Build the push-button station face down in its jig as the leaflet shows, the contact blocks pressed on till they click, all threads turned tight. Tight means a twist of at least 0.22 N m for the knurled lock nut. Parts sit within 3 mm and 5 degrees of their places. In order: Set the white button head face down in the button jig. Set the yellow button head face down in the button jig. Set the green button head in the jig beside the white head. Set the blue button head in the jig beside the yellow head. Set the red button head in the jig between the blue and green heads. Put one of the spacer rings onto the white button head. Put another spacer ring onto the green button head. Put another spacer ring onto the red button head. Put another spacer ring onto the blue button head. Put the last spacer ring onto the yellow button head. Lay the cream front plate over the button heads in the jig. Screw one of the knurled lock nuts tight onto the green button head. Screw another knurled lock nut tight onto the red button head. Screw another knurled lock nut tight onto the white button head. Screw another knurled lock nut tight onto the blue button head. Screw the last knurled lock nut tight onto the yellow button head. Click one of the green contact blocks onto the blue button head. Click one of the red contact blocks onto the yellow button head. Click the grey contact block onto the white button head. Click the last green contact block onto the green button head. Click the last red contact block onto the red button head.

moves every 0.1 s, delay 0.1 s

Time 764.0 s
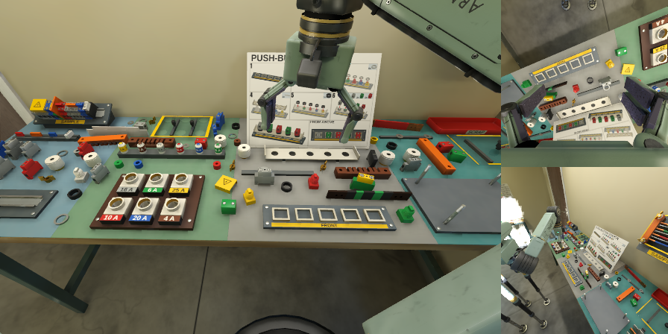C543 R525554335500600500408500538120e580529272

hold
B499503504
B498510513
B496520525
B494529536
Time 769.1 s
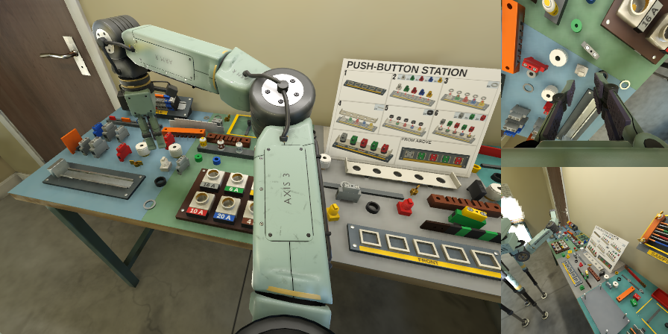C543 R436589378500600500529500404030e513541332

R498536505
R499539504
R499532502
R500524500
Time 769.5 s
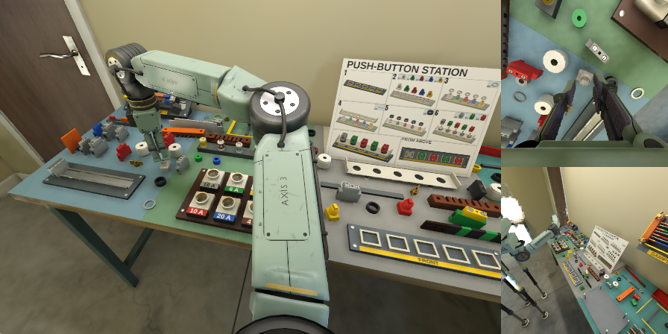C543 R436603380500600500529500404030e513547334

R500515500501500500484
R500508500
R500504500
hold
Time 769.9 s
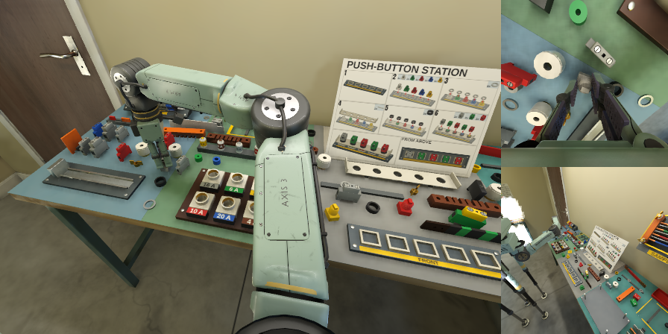C543 R436608380500600500529500404024e514550335

hold
R500494500500500500490
R500486500500500500490
R500471500500500500490
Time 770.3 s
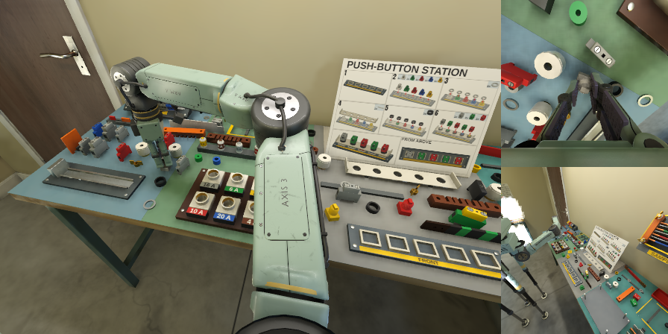C543 R436608380500600500529500404020e514550335

R501461499
R505453497500499500500
R513455493500496500500
R530463487500491500500
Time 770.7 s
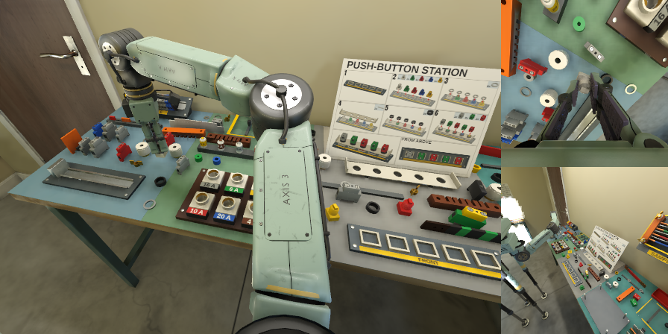C543 R436594380500600500530500405020e513544333

R545477480499486500500
R556488475499483500500
R559496473499482500500e561500482
R560500472499482500500e561505479
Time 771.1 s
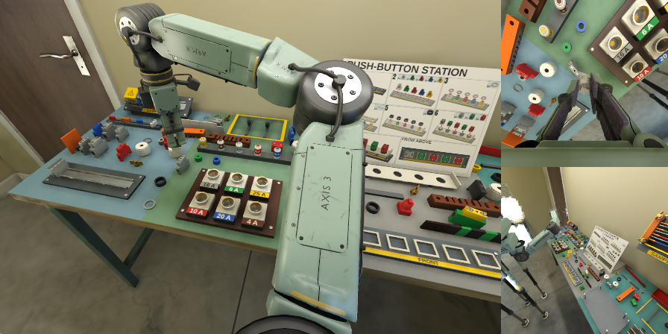C543 R455582371500600501548501413020e529537327

R561501472499482500500e559507475
R561500473499482499500e555509472
R560500473499482499500
R561501472499481499500
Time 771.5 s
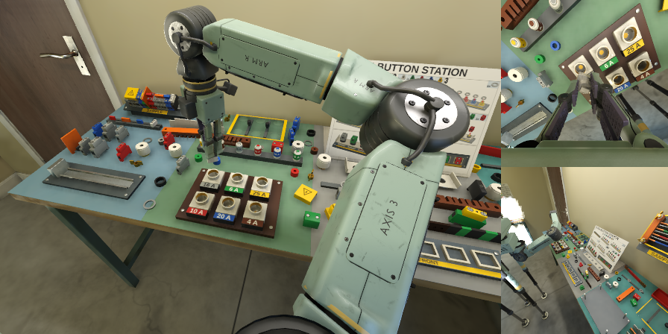C543 R480582359500600501569501428020e554539316

R560501472499482500500
R559501473499482500500
R560501473499482500500e541509452
R560501473499482499500e536502446
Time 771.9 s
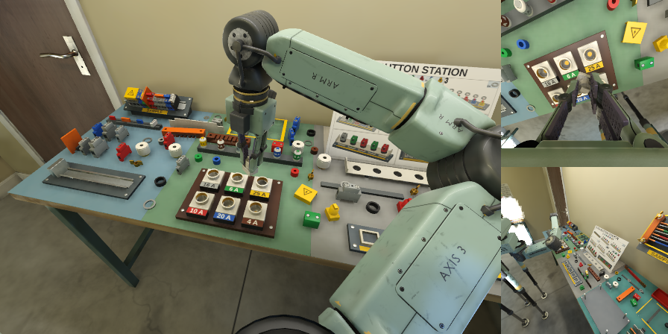C543 R504582348499600501585501448020e574545300

R560500472499482499500e532499440
R560501472499481500500e527498436
R560501473500481500500e522501436
R560500473500482500500e517501436
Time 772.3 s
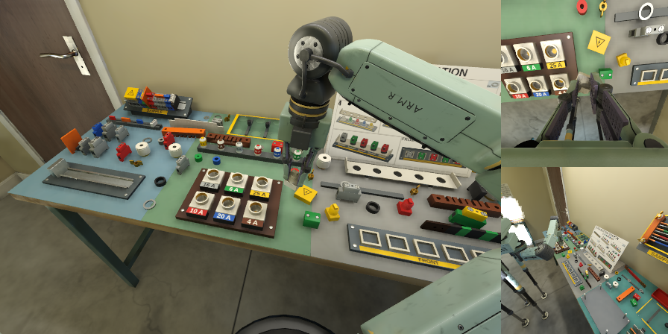C543 R528582336500600500596500471020e587546276

R558500473500483500500e511502439
R560502473499482499500e505497438
R559505473500482499500e501500441
R554513476500483499500e499503448
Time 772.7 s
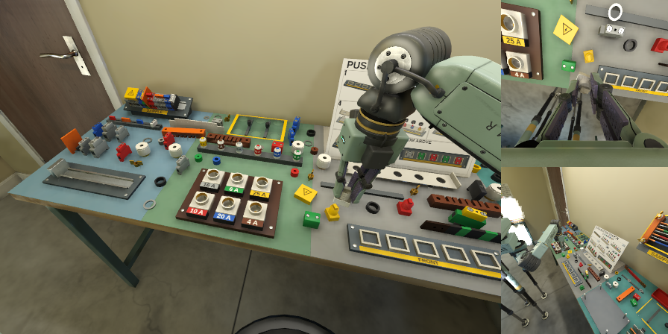C543 R552583325500600500600500496020e592547250

R548522478500485500500e499510456
R533533485499490500500e501515471
R516538493500495499500
R504533498500498499500
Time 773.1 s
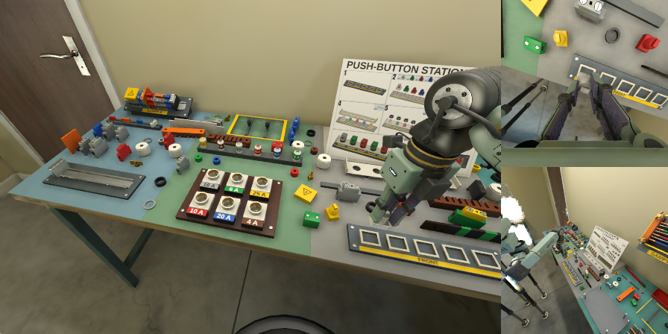C543 R568591317499600500599501513020e592551232

R501523500
R500512500
R500506500
hold
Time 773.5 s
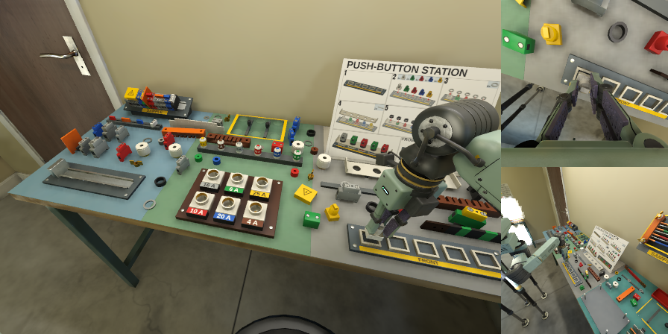C543 R570601317500600500599500515020e593556231

hold
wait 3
R499504500500500500504
R498509500
R498511500
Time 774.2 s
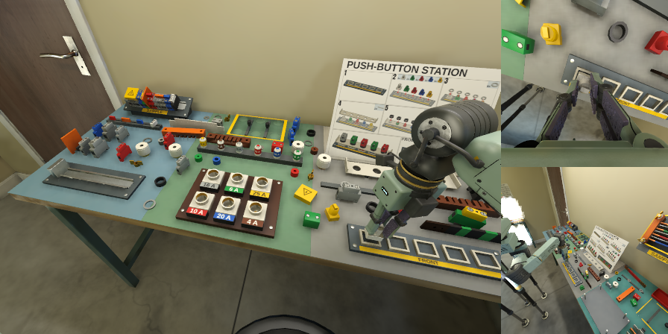C543 R570602317500600500599500514020e593556231

R499510500
R500506500
R500503500
hold
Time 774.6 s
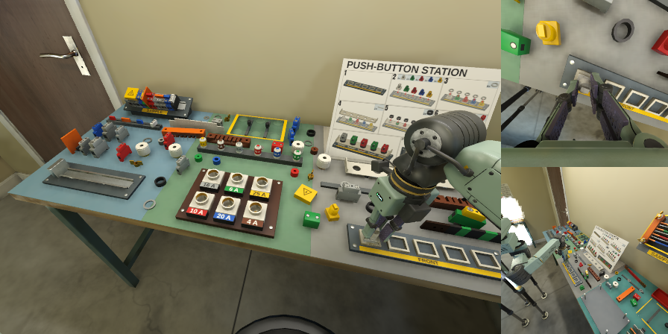C543 R569606317500600500599500515020e593558231

hold
R500500500500500500510
hold
hold
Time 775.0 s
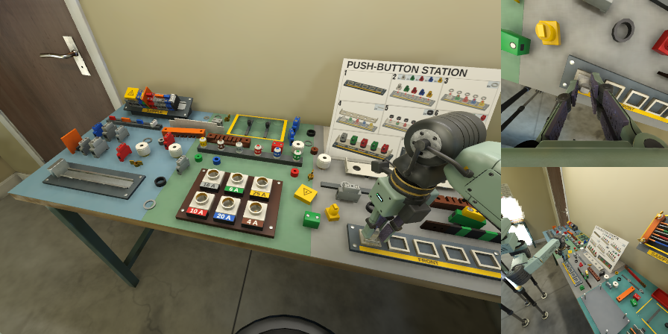C543 R569606317500600500599500515023e593558230

hold
R500497500
R500492500
R500482500
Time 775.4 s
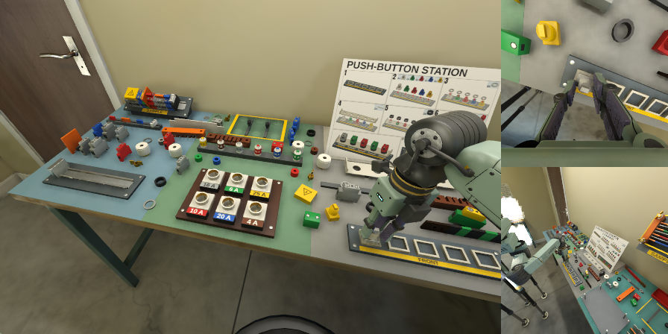C543 R569606317500600500599500515030e593557230

R500471501
R495465506500500500503
R487464514500499500500
R476473524500498500500
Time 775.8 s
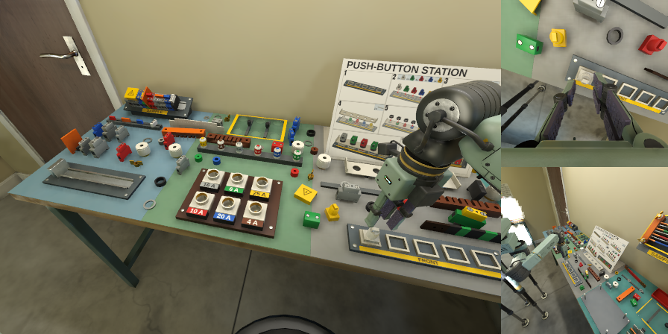C543 R569595318500600500599500514030e592552232

R467487534500497500500
R467504535
R473518529500498500500
R484523517
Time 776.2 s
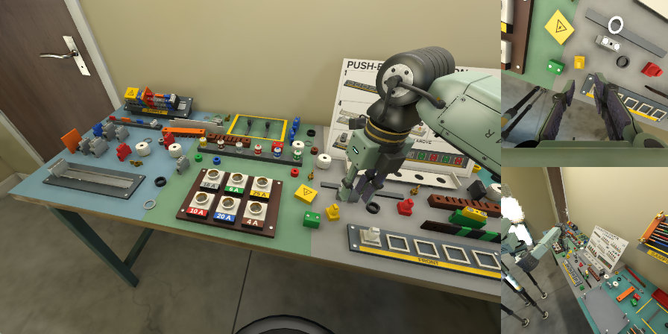C543 R556590331500600500598500518033e591545248

R493520508
R498513502
R500507500
R500503500
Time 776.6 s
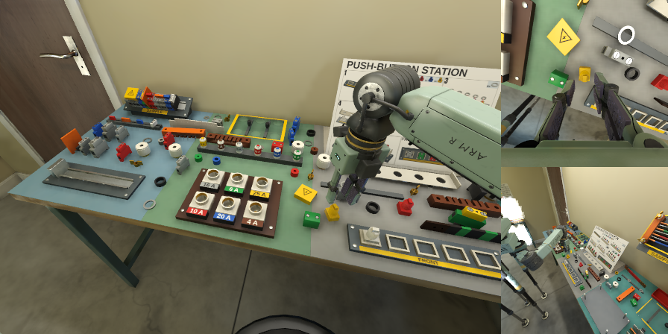C543 R553597334500600500598500519033e592547254

hold
hold
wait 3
R500506500500500500497
R501512499
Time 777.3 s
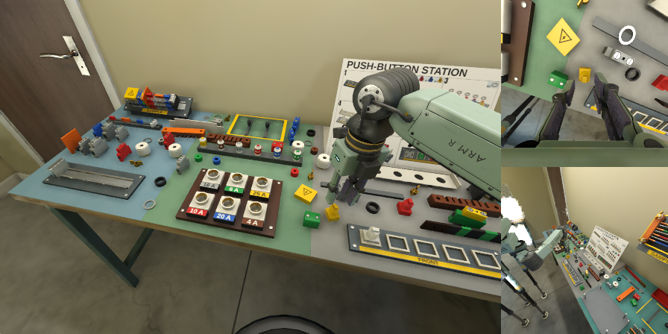C543 R553598334500600500598500519033e592548254

R501519499
R500523500
R499521500
R500515500500500500484
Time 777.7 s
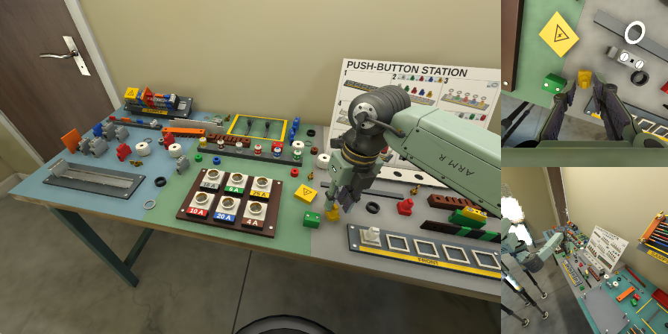C543 R553606334500600500598500519030e593551253

R500508500
hold
R500501500
hold
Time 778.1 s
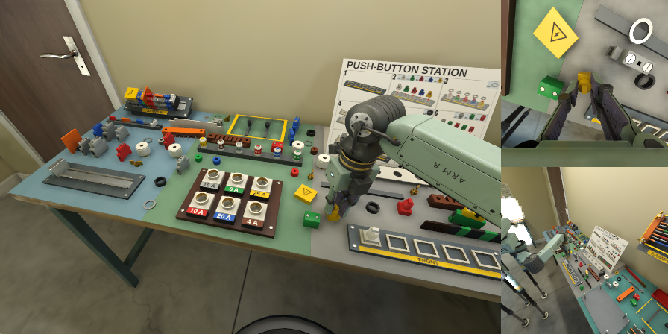C543 R553608334500600500598500519020e594552254

R500501500500500500492
hold
R500500500500500500490
R500495500
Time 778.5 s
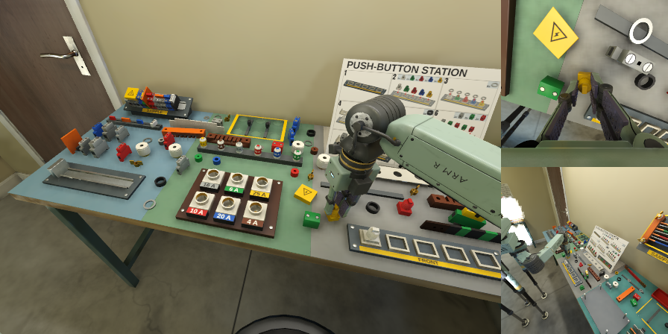C543 R553608334500600500598500519020e594552253

R500487500
R500472500
R501460500500499500500
R505454498500497500500
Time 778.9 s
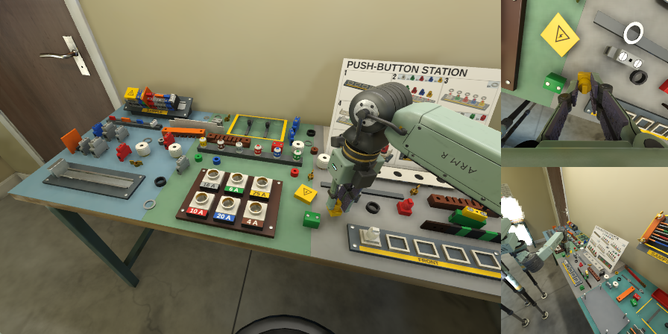C543 R553601334500600500598500519020e593550253

R512457495500494500500
R529465489500487500500
R545475482499479500500
R556488477499473500500e502507466
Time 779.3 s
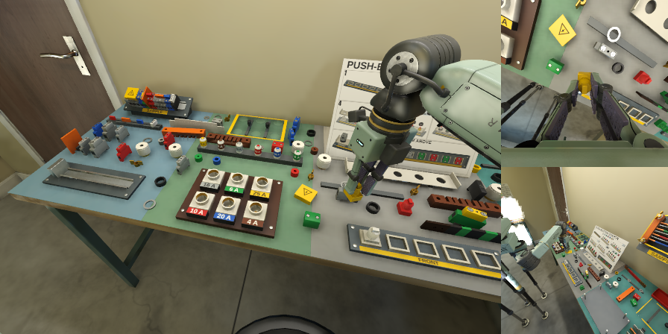C543 R561584331500600501595500532020e591545250

R558496476500472500500e497499463
R560499475500471499500e496499464
R561500475500471499500e496501469
R560501476500471500500e496501475
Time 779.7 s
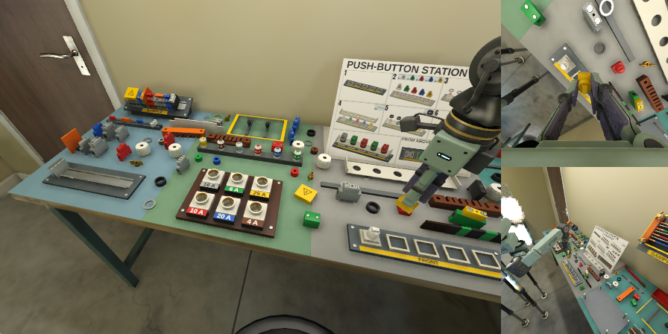C543 R584582321500600500575500566020e591547236

R561501476500470500500e495498478
R560502476500470499500e496499484
R558505476500472498500e499506488
R555514477500473499500e500507491
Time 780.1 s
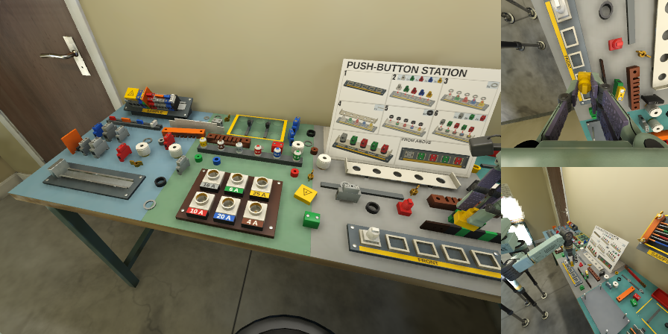C543 R609583311499600500543500590020e589547227

R548524481500477500500e499505491
R531533488500485499500
R515538495501492499500
R504533499
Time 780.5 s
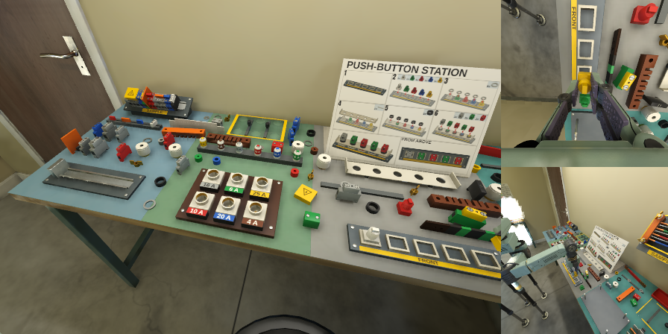C543 R625593303499600500517500599020e589550223

R500522501
R499512501
hold
R500502500
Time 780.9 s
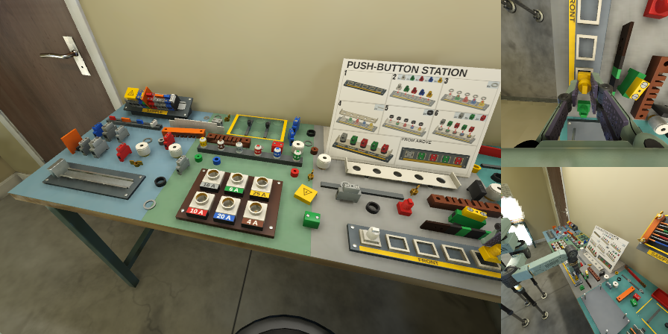C543 R626602304500600500515500599020e590555222

hold
hold
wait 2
R500504499500500500504
R500508498
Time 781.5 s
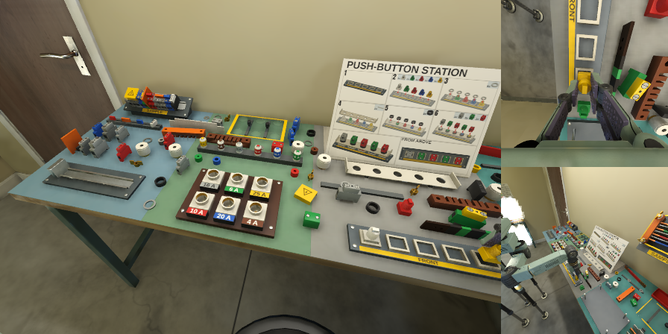C543 R626602304500600500515500599020e590556221

R500511499
R500510500
R500506500
hold
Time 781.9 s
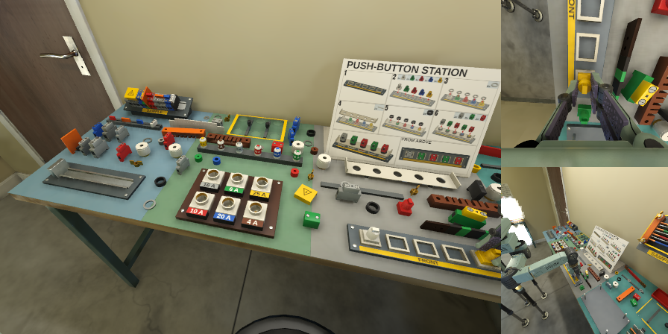C543 R626606303500600500515500599020e591558221

hold
R500501500
R500501500500500500510
hold
hold
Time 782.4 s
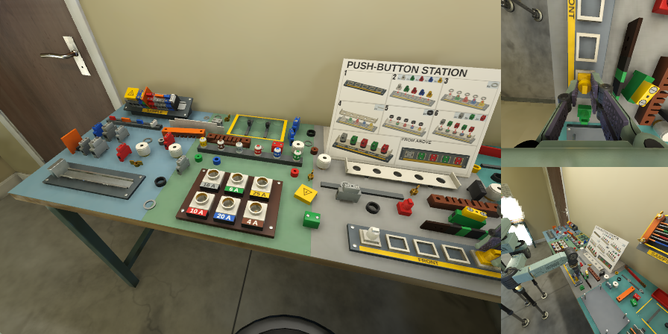C543 R626606303500600500515500599021e591558221

hold
R500499500
R500495500
R500488500
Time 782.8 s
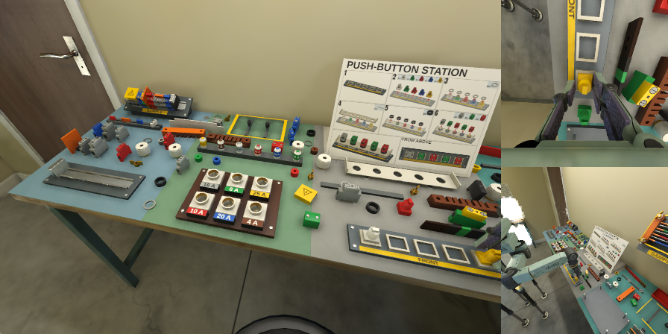C543 R626606303500600500515500599030e591558221

R500477500
R502468500500502500503
R507465499499510500500
R514468498499520500500
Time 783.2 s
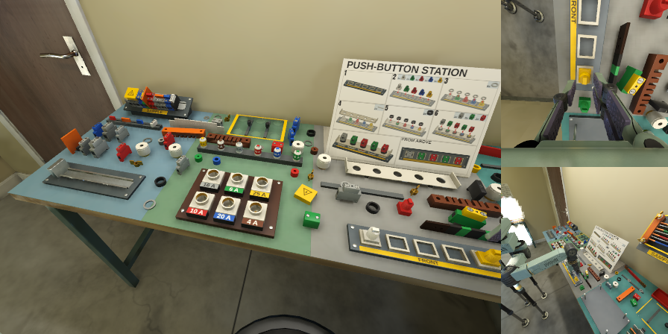C543 R626596303500600500518500598032e590554222

R522478497500532500500
R528488497500541500500
R532498496500545500500
R531506496500545500500
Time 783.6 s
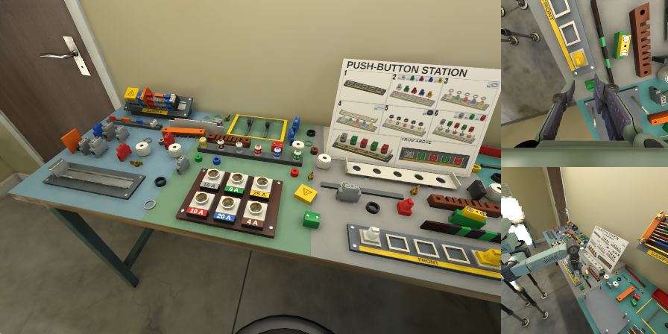C543 R634588302499600500554500584033e589548226

R526515496500537499500
R519521498499528499500
R511521499499516499500
R505516499500507500500
